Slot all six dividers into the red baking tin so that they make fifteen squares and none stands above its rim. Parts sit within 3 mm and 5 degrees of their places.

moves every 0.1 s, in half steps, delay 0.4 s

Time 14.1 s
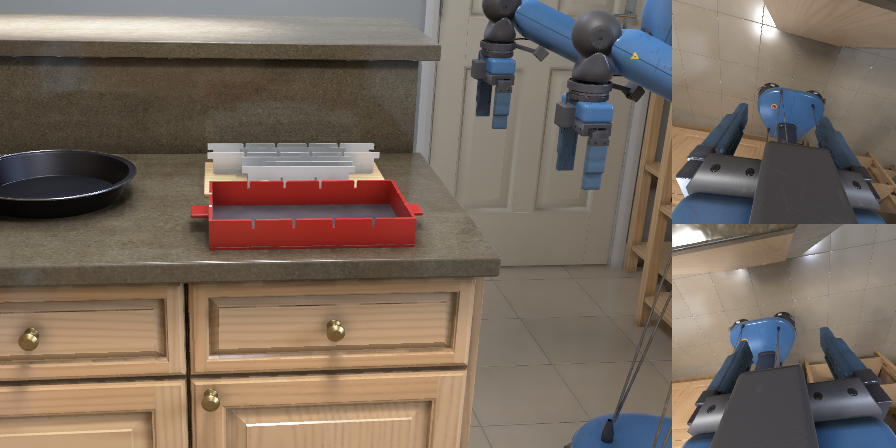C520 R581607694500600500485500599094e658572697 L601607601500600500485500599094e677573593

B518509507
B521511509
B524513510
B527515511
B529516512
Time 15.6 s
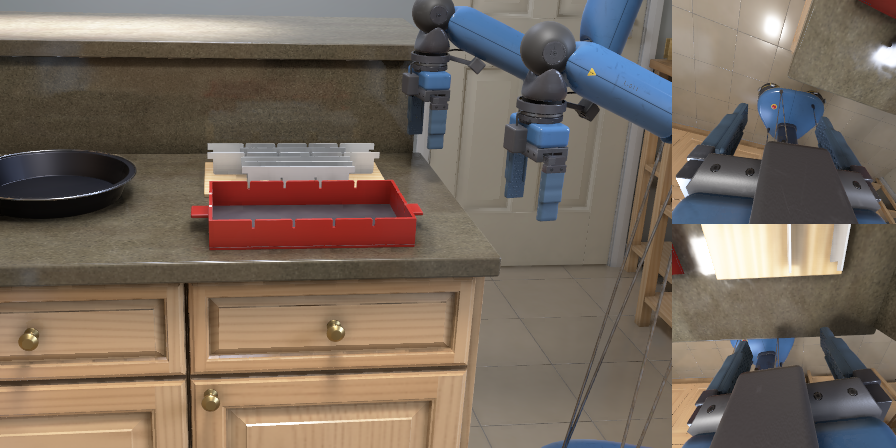C520 R543607653500600500474500597094e619572665 L573607562500600500474500597094e649572563

B531517513
B529515512
B527514511
B524513510
B520511509
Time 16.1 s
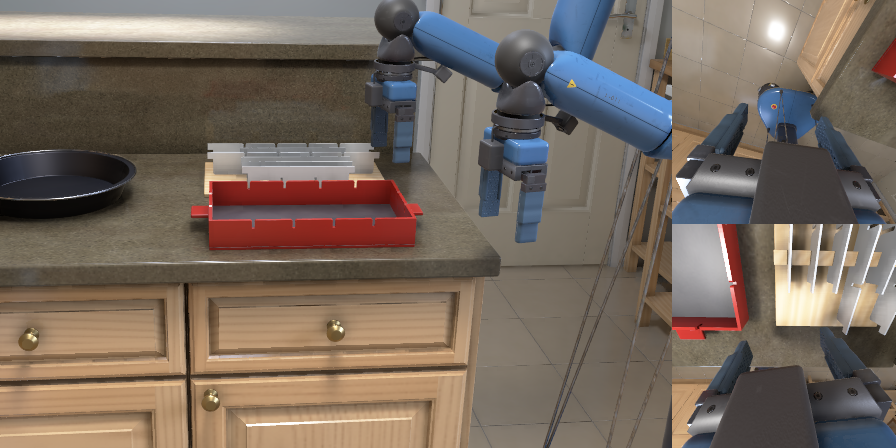C520 R524607628500600500468500595094e600572646 L559607539500600500468500595094e636572546

B517509507
B513507505
R501498503 B509505504
B505502502
hold
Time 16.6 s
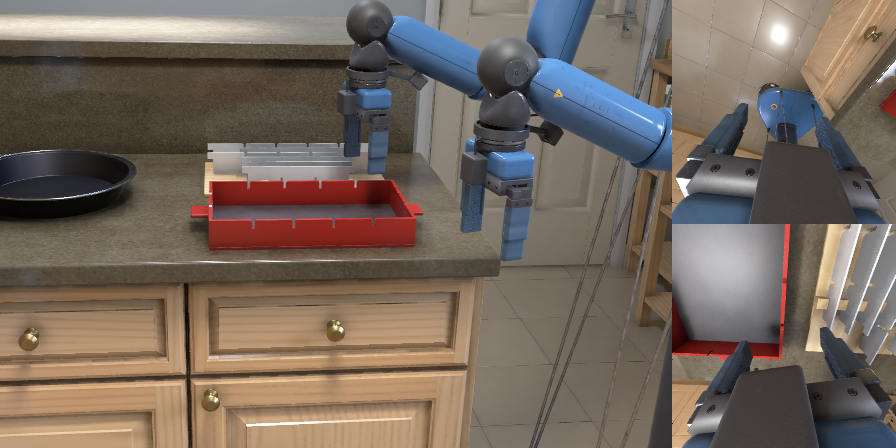C520 R513607611500600500465500594094e588572632 L551607524500600500465500594094e628572534

hold
hold
hold
hold
R492500516500502500460
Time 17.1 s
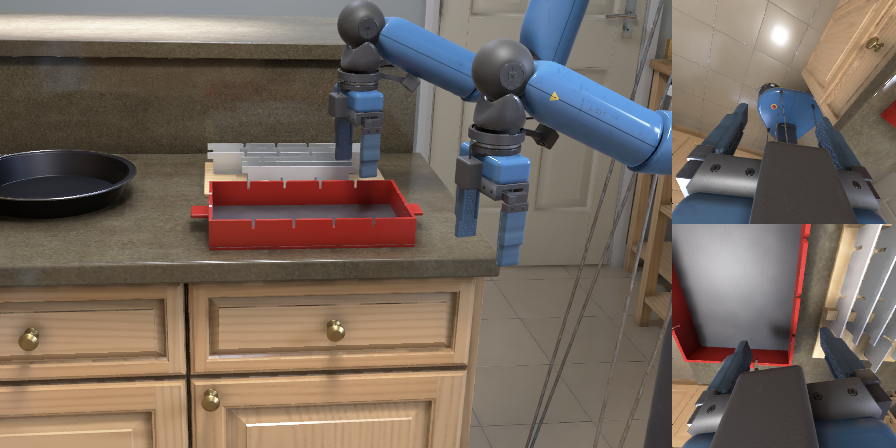C520 R510607607500600500464500593094e584572627 L549607520500600500464500593094e625572530

R485500539500506500460
R475500568500512500460
R467500592500516500500
R462502607500518500460
R459502611502520501460
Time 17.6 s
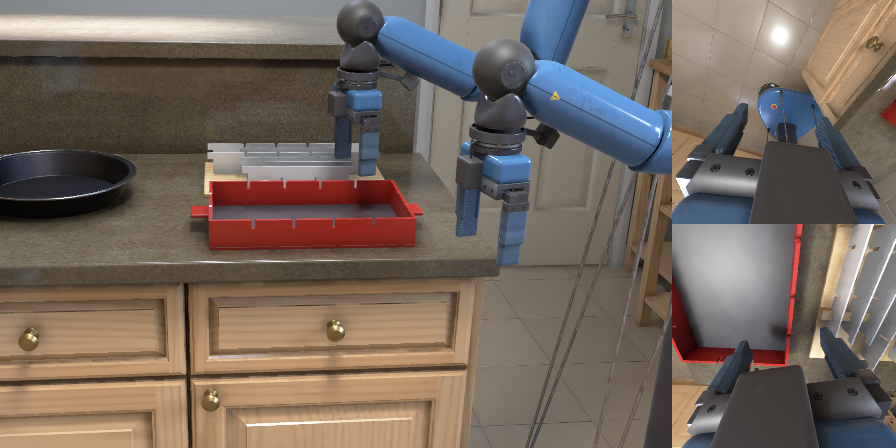C520 R509607610500600500465500594094e583572628 L549607520500600500464500593094e625572530

R461500603502518501466
R468500590502516501500
R475502568502512501500
R484502541502508501500
R494504519
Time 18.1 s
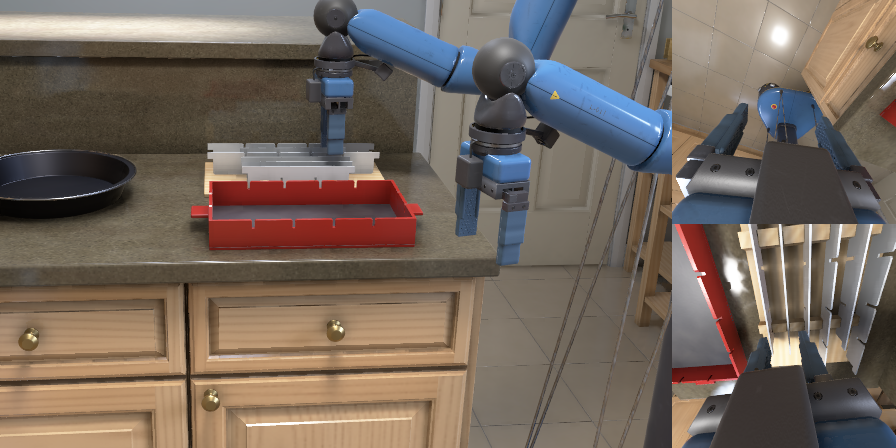C520 R499607637500600500481500598033e577570633 L549607521500600500464500593094e625573530

R498504506
R500504500
hold
hold
hold
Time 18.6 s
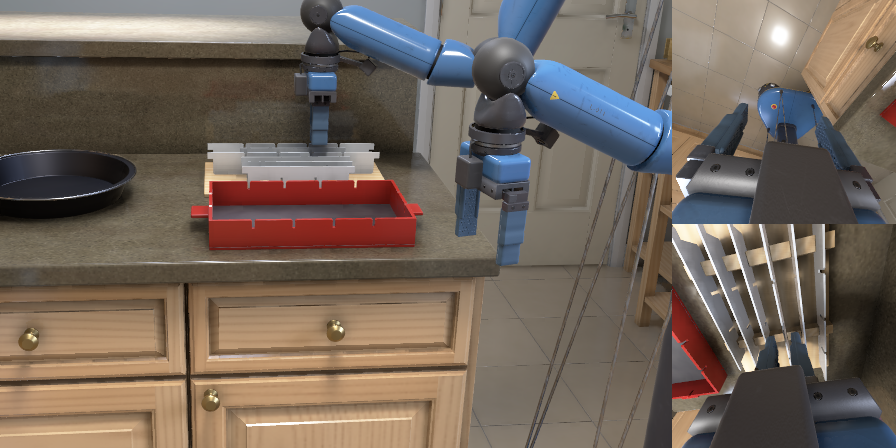C520 R494608650500600500489500599020e571568638 L549607520500600500464500593094e625572530

R490504499
R478510497
R470516496
R466524495
R466530495
R472532497
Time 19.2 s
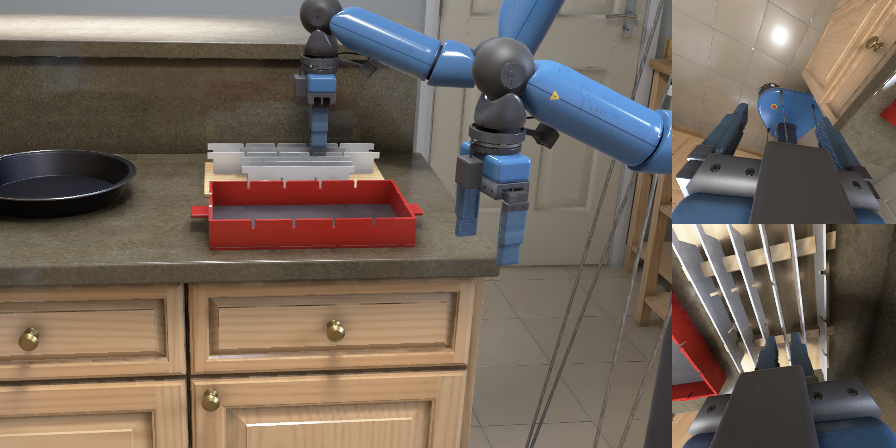C520 R493609650500600500489500599020e570568638 L549607520500600500464500593094e625572530

R482524498
R492514499
R498506499
hold
hold
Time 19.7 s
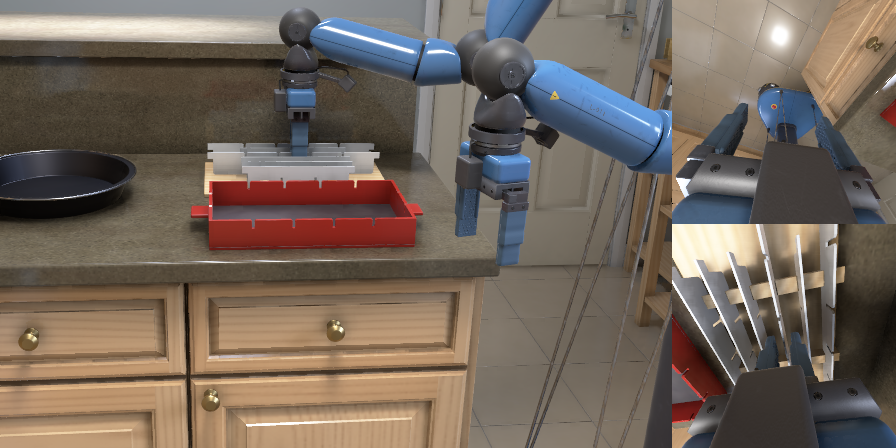C520 R484616649500600500489500599020e563565638 L549607520500600500464500593094e625572530

R500500500498500499480
hold
hold
hold
hold
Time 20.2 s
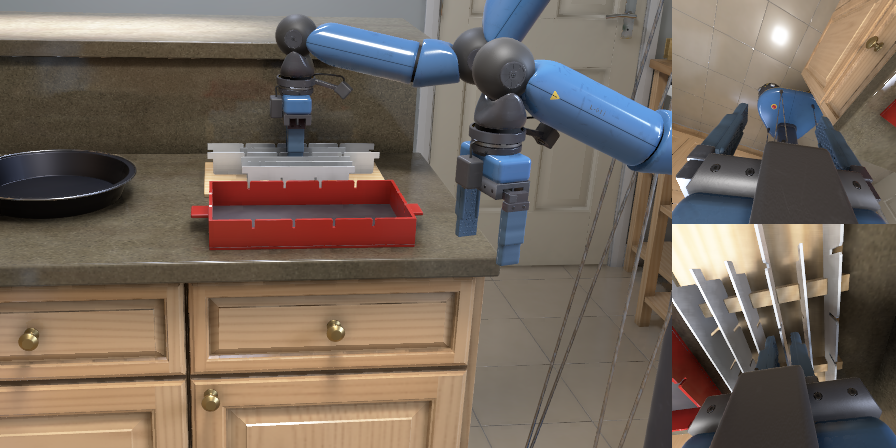C520 R483618649500600500489500599020e562564638 L549607520500600500464500593094e625572530

hold
hold
hold
R500486500
R500472500
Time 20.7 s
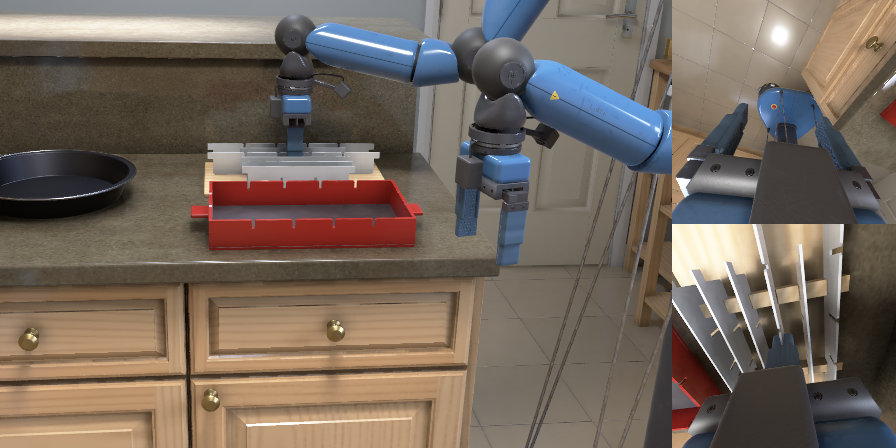C520 R483619649500600500489500599002e562564638 L549607520500600500464500593094e625572530

R500460500
R501452496
R502454482
R504462461
R508474433
R512484407
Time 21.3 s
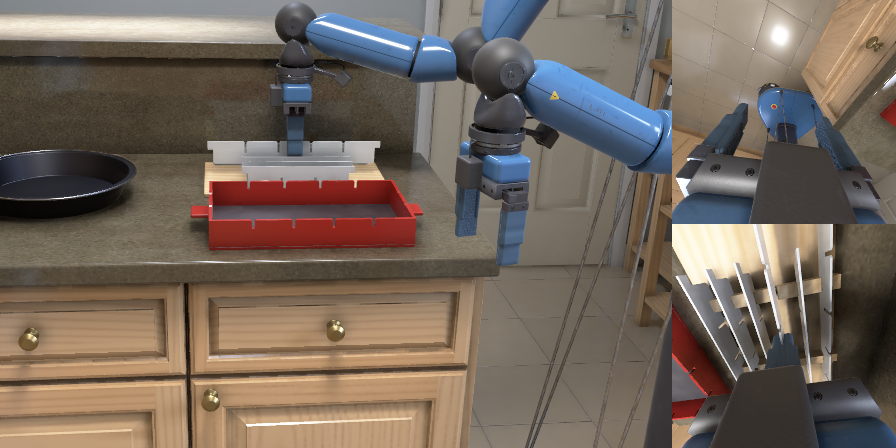C520 R483612649500600500489500599002e562564638 L549607520500600500464500593094e625572530

R515492391500500500500
R513496384
R514498382
R516500383
R515500385
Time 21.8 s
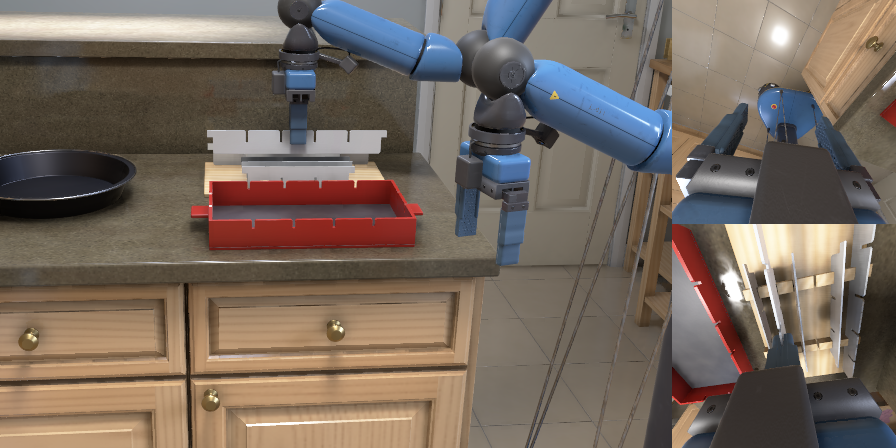C520 R485605635500600500489500599002e563565633 L549607520500600500464500593094e625572530

R513498384
R513498392
R512500407
R508502433
R505502460
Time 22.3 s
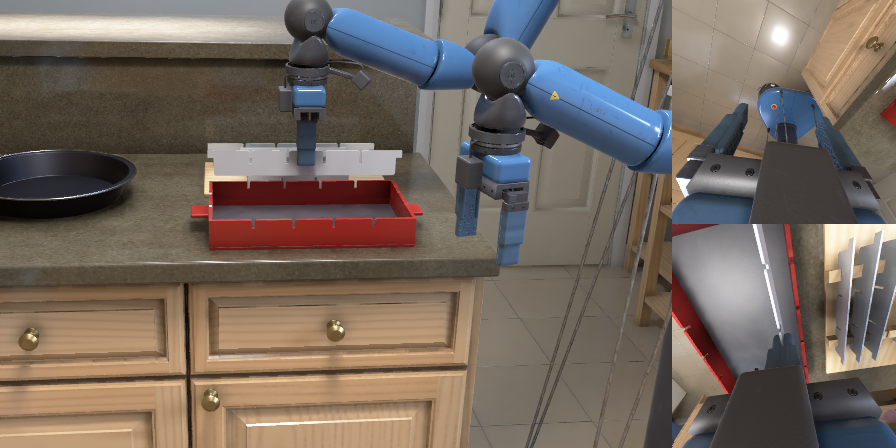C520 R490604599500600500489500599002e564565622 L549607520500600500464500593094e625572530

R504504482
R499506496
R499506502500502500500
hold
hold
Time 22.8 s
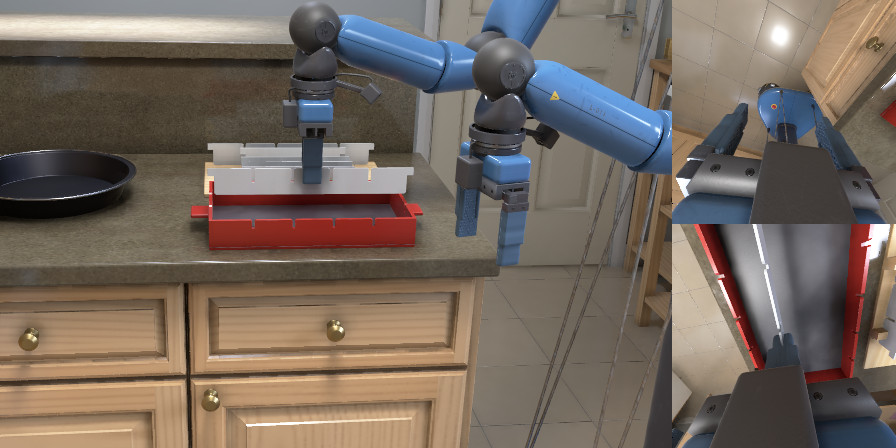C520 R492605580500600500489500599002e563562613 L549607520500600500464500593094e625572530

hold
hold
hold
hold
hold
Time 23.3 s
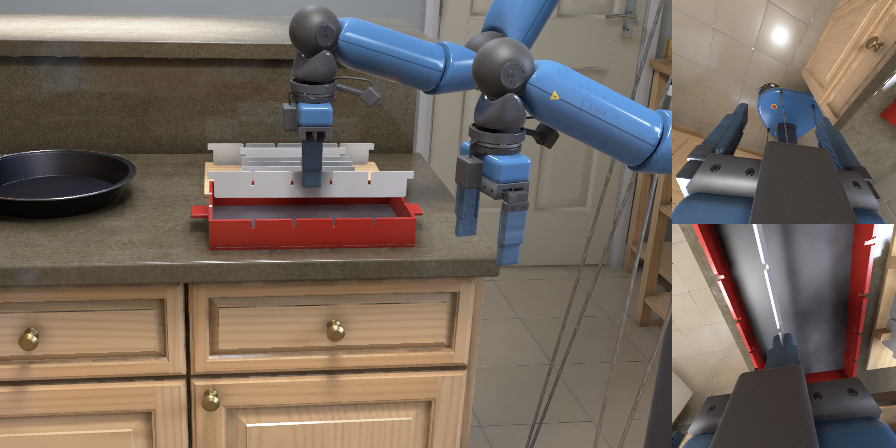C520 R492606579500600500490500599002e563562613 L549607520500600500464500593094e625572530

hold
R501502498500498500500
R499506496
R499508496
R499516497
R501526498
R500530500
R500528500
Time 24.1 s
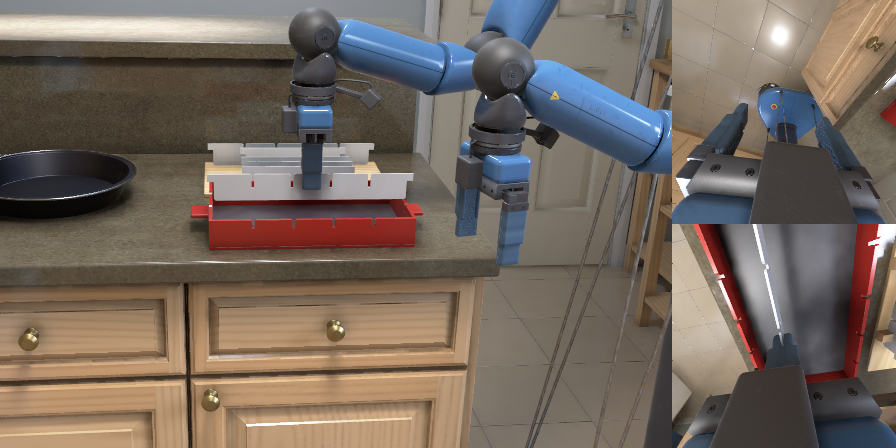C520 R492607579500600500489500599002e563562613 L549607520500600500464500593094e625572530

R500528500
R502528501
R502522501
R502516501
R500508500
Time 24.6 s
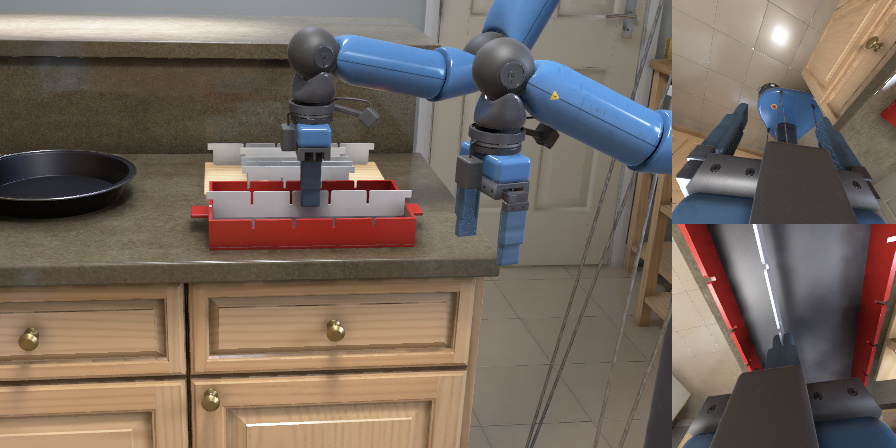C520 R491614578500600500489500599002e563562613 L549607520500600500464500593094e625572530

hold
hold
R500498500500500500518
hold
hold
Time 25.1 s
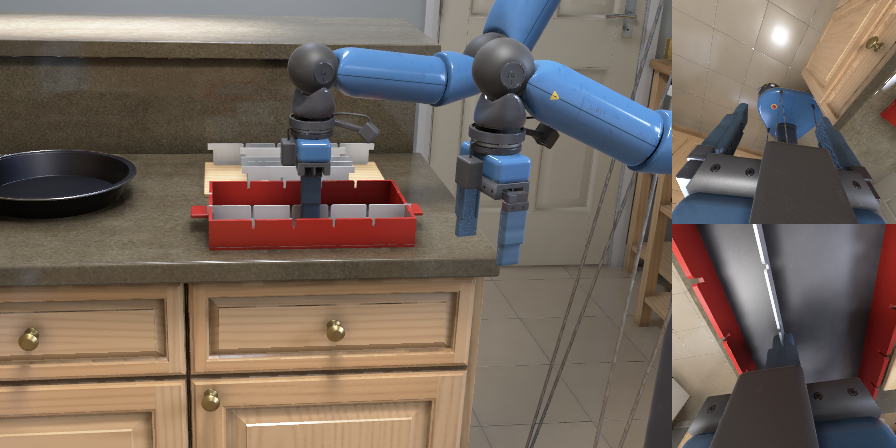C520 R492619578500600500489500599002e563563613 L549607520500600500464500593094e625572530

hold
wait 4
R502486501
R502470501
R500460500
R501456503
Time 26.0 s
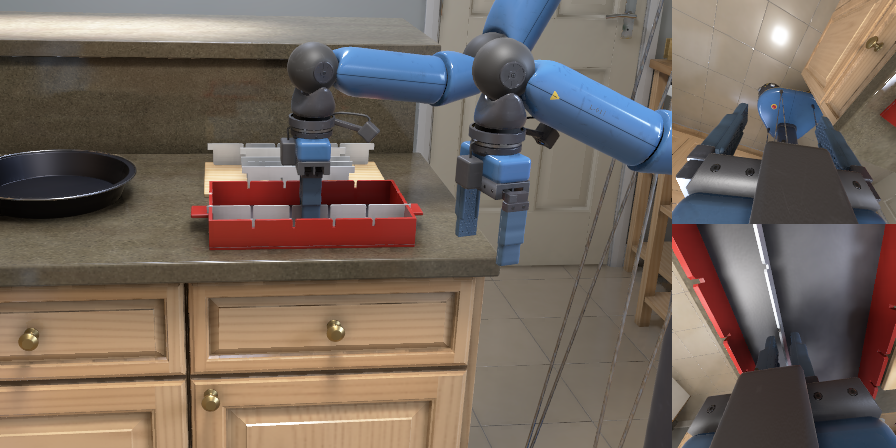C520 R491619578500600500489500599020e563563613 L549607520500600500464500593094e625572530

R500464519
R499476540
R501486572
R503490598
R502496614
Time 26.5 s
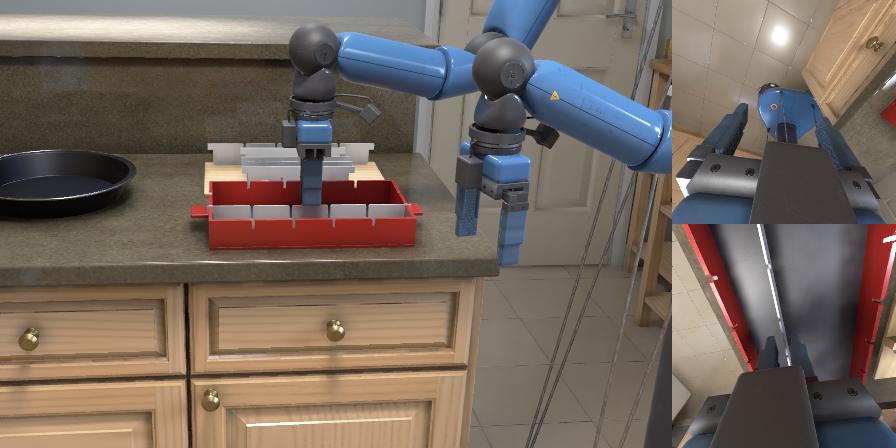C520 R492611579500600500489500599020e563562613 L549607520500600500464500593094e625572530

R502498621
R503500623
R501500623
R501500623
R503500623
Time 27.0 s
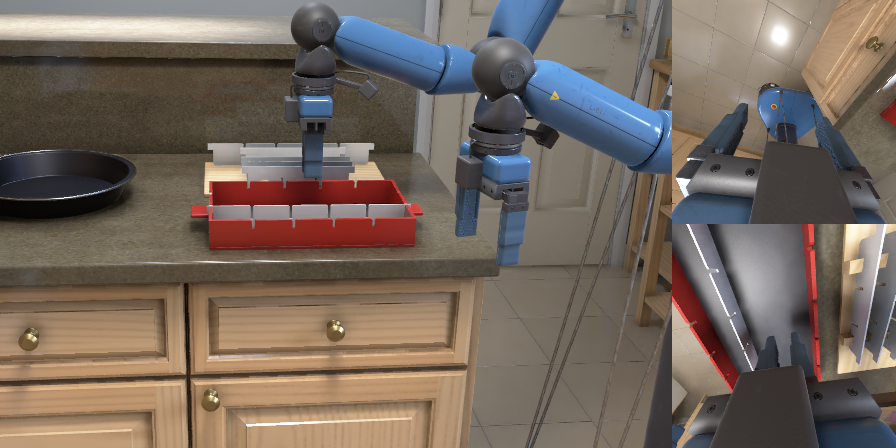C520 R492607600500600500489500599020e567566622 L549607520500600500464500593094e625572530

R503500623
R502500621
R501500610
R501500597
R499500571
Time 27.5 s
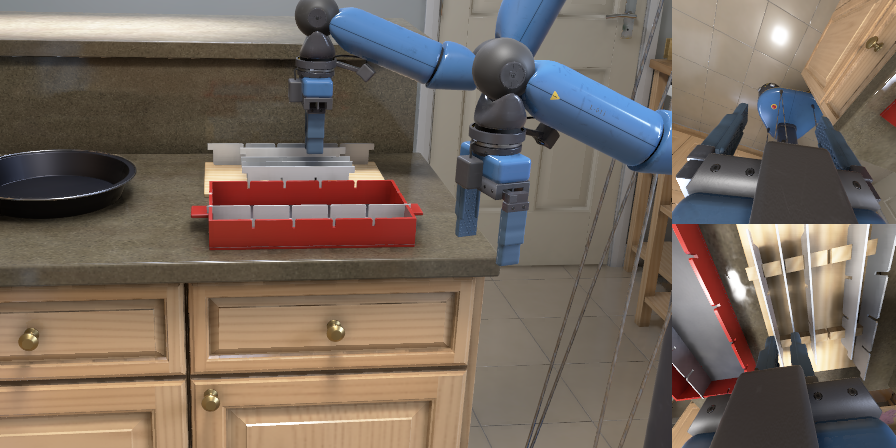C520 R492607635500600499489501599020e570568633 L549607520500600500464500593094e625572530

R500502544
R500504519
R501506504
hold
hold
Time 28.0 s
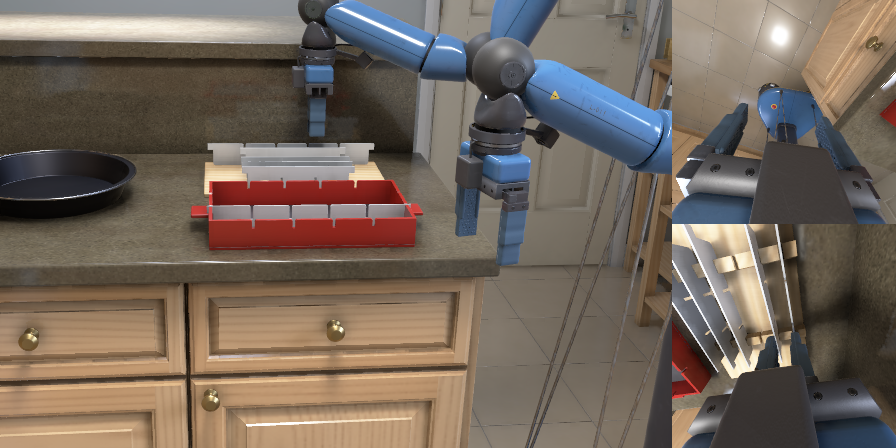C520 R493607661500600499489501599020e568566642 L549607520500600500464500593094e625572530

hold
R490504499
R478510497
R468518496
R464526494
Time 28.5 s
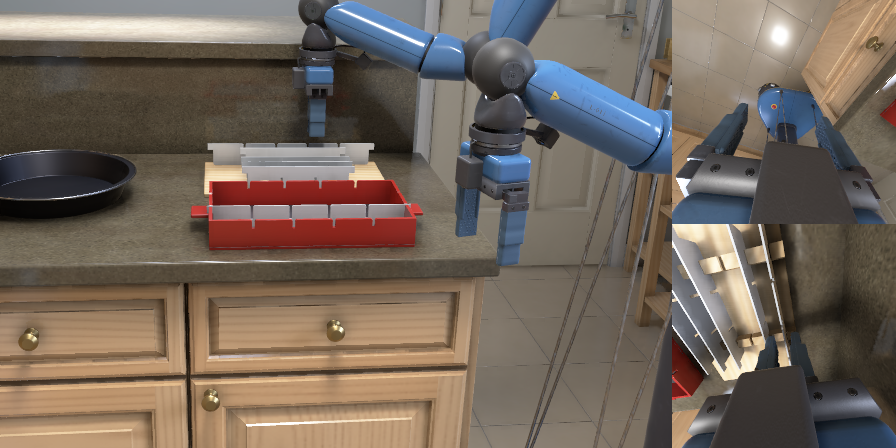C520 R493608665500600500489500599020e568566643 L549607520500600500464500593094e625572530

R466530495
R472530497
R482524498
R490516499
R496506501
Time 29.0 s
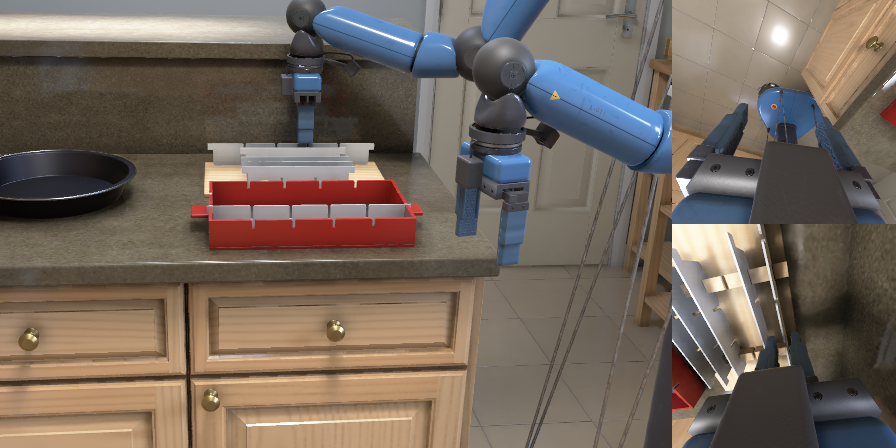C520 R486613664501600500489500599020e563564644 L549607520500600500464500593094e625572530

hold
hold
R500500500499500502480
hold
hold
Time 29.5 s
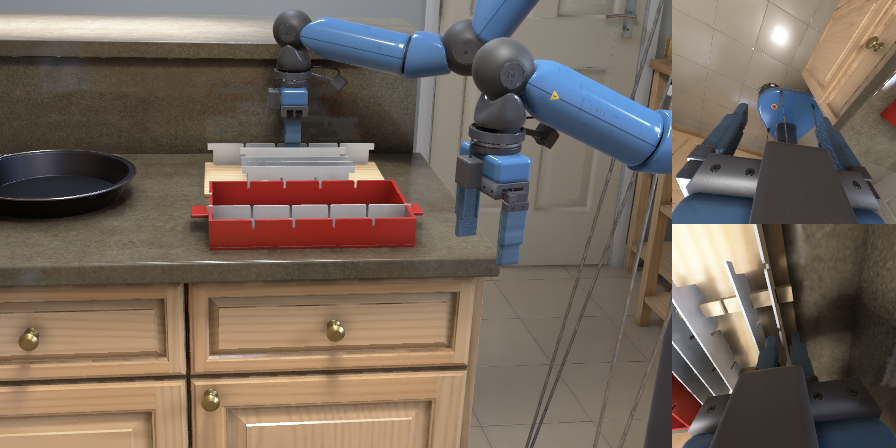C520 R482618664501600500489500599020e559562644 L549607520500600500464500593094e625572530

hold
hold
hold
hold
hold
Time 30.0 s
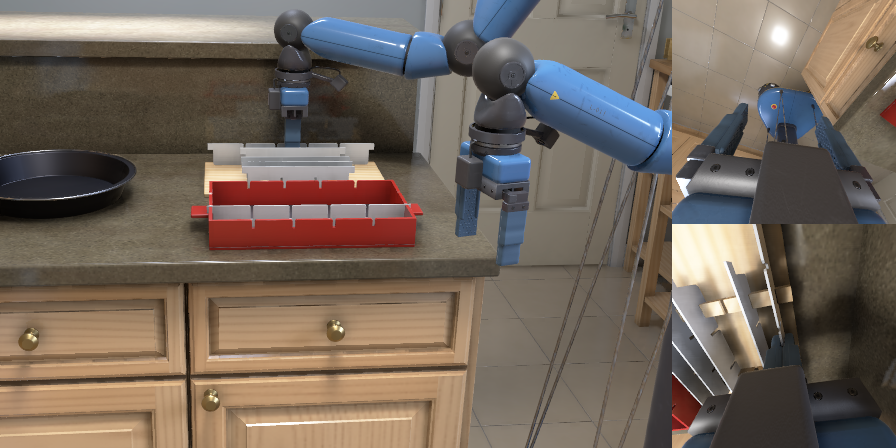C520 R482618664500600500489500599002e559562644 L549607520500600500464500593094e625572530

R500486500
R500472500
R502460501
R501452496
R502454482
R504462461
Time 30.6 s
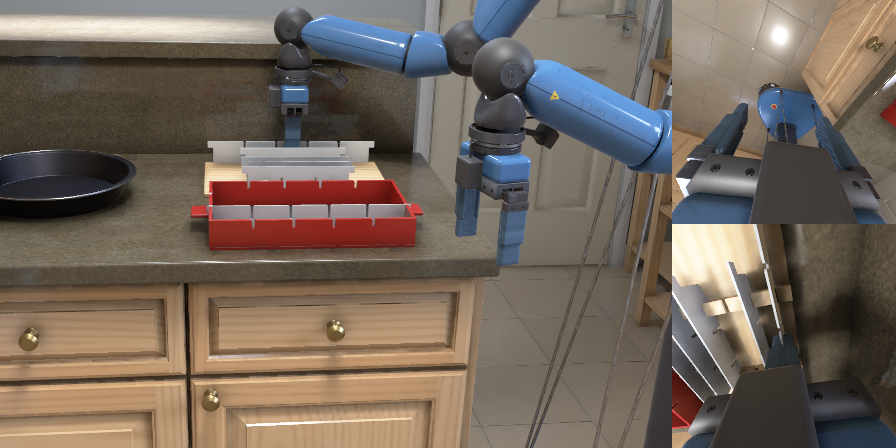C520 R482616664499600500489500599002e559562644 L549607520500600500464500593094e625573530

R510476432
R511486405
R514492389
R514496382
R515500380
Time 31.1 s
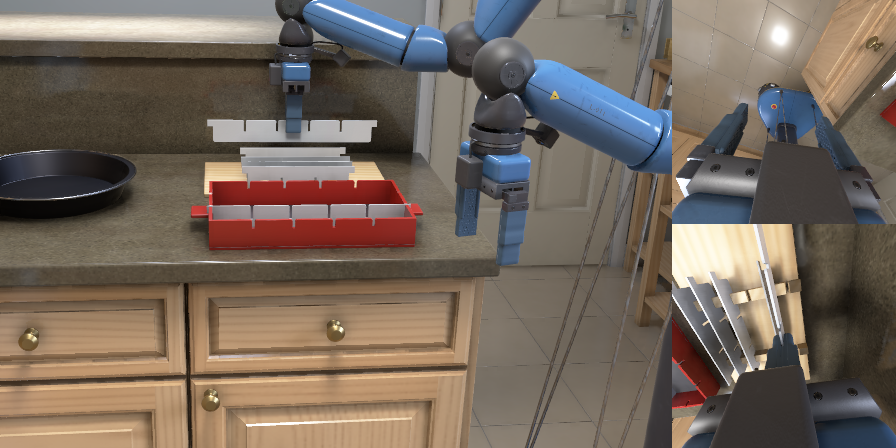C520 R482605658499600500489500599002e559562642 L549607521500600500464500593094e625572530

R514500382
R514500382
R514500382
R513500392
R512498407
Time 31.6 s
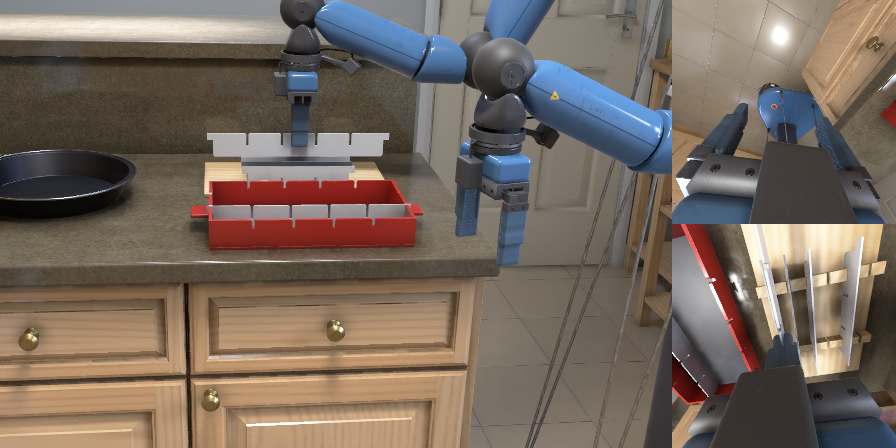C520 R486604626499600500489500599002e563565631 L549607520500600500464500593094e625572530

R508500431
R504502457
R502504482
R501506496
R502506501
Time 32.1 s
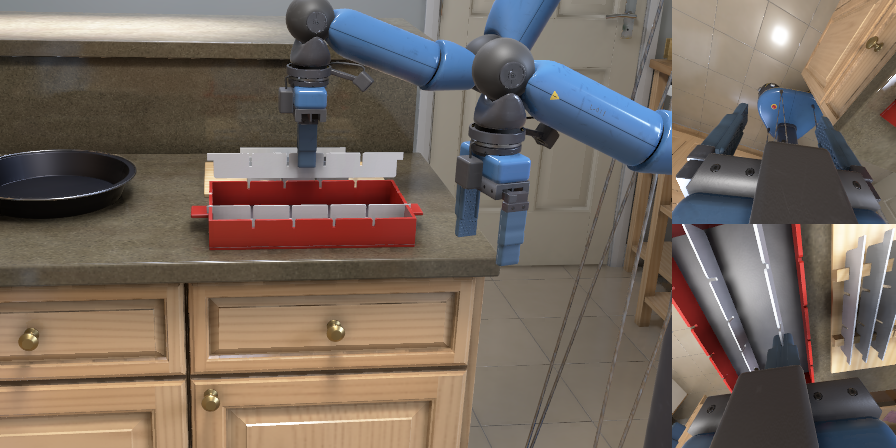C520 R490604597500600500489500599002e564565621 L549607520500600500464500593094e625572530

R500504500
hold
hold
hold
R502504501
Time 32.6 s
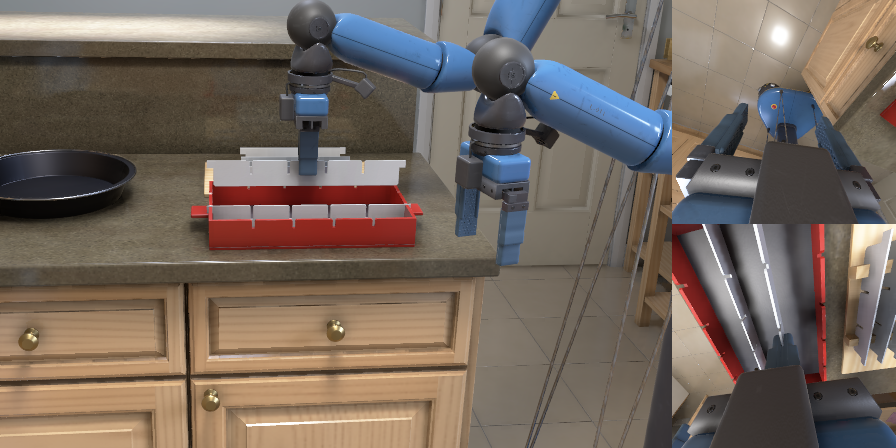C520 R490606593500600500489500599002e564564619 L549607520500600500464500593094e625572530

R502510501
R500518500
R500526500500498500500
R500530500
R500530500500500500500
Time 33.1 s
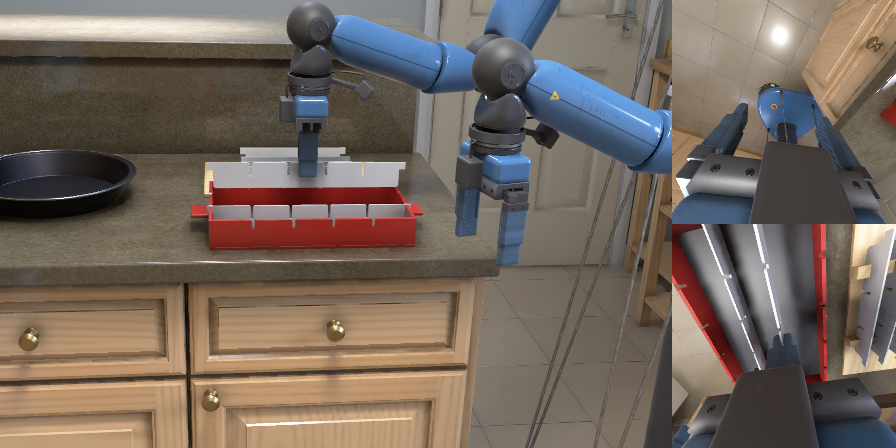C520 R490607593500600500489500599002e564564619 L549607520500600500464500593094e625572530

R500528500
R502526501
R502522501
R502516501
R500508500
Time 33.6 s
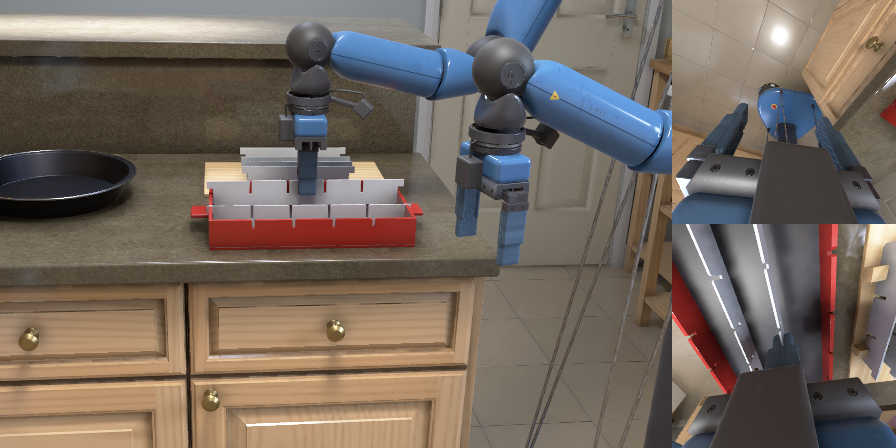C520 R490615593500600500488500599002e565565619 L549607520500600500464500593094e625572530

hold
hold
R500500500500500500518
hold
hold
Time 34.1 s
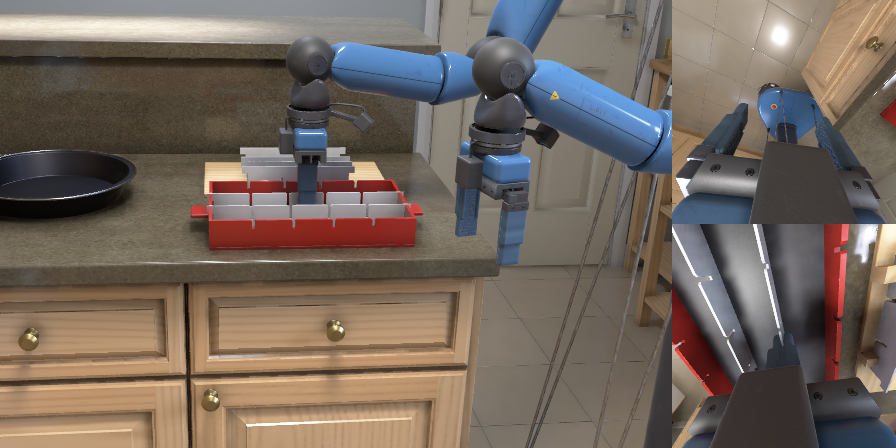C520 R490619593500600500488500599002e566565619 L549607520500600500464500593094e625572530

hold
hold
hold
hold
hold
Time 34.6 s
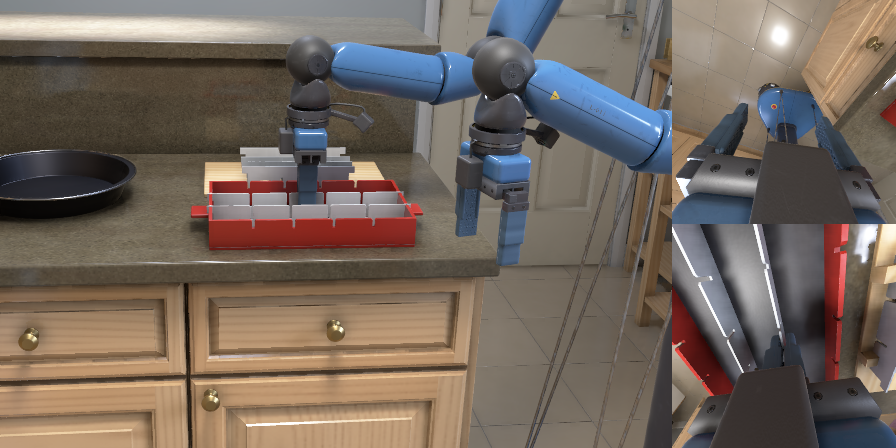C520 R490619593500600500488500599015e566565619 L549607520500600500464500593094e625572530

hold
R500484500
R500470500
R500460500
R501456503
R506464521
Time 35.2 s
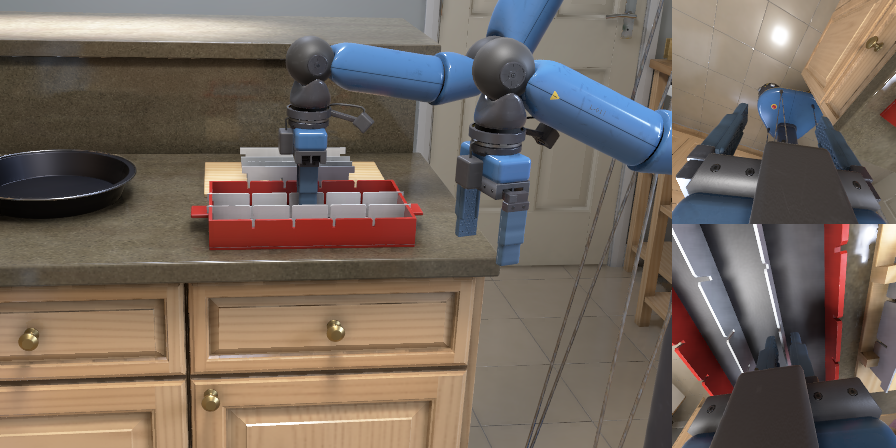C520 R490619593500600500488500599020e566565619 L549607520500600500464500593094e625572530

R510476546
R516486579
R522492604
R524496611
R522498604
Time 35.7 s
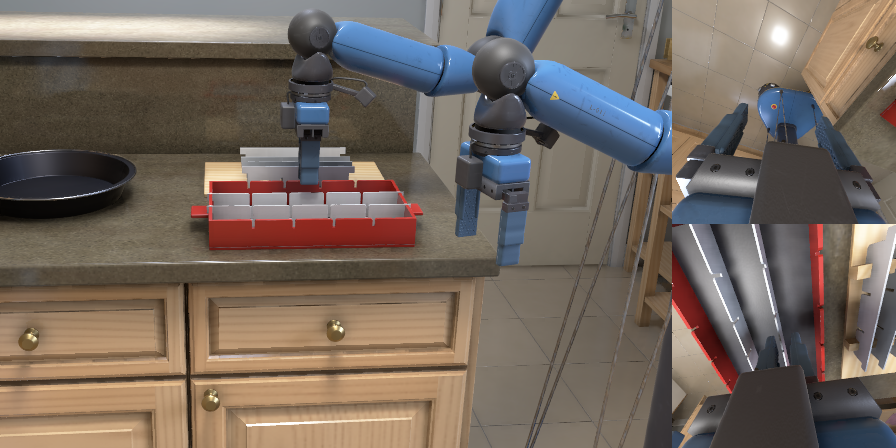C520 R491609596500600500488500599020e565565620 L549607520500600500464500593094e625572530

R518500578
R511504548
R503506522
R500506506
R500504500
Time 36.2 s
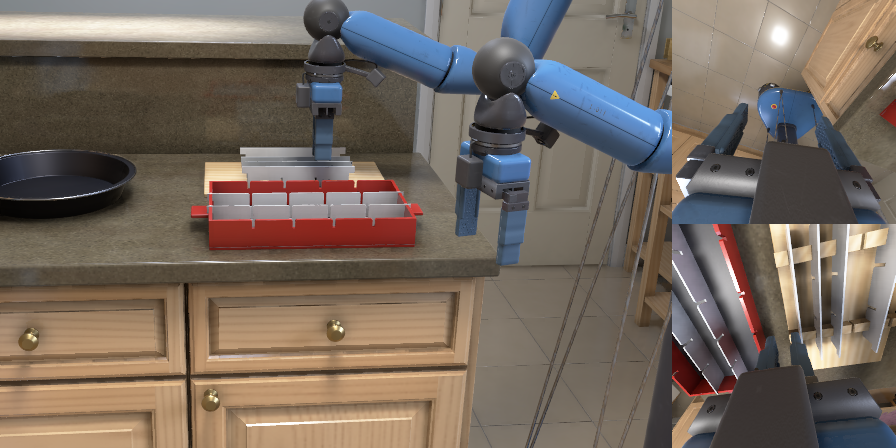C520 R496607624500600499488501599020e573569629 L549607521500600500464500593094e625572530

hold
hold
R490504499
R478510497
R467518497
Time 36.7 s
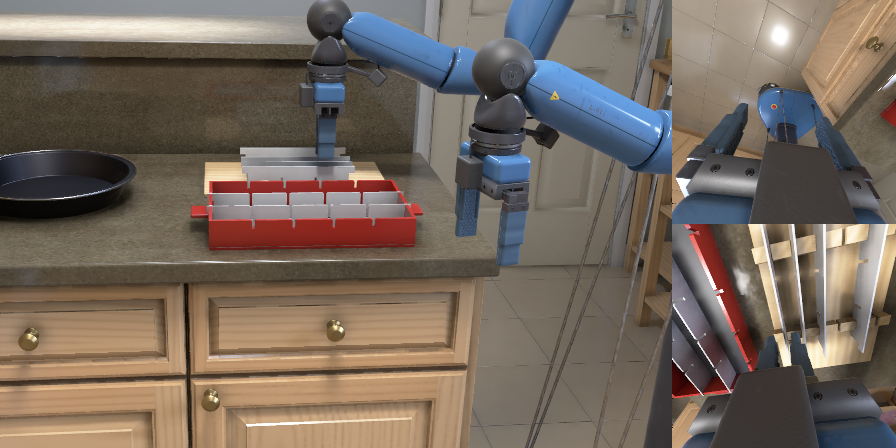C520 R497608628500600500488500599020e575570631 L549607520500600500464500593094e625572530

R463526496
R465532497
R472532497
R482524498
R492514499
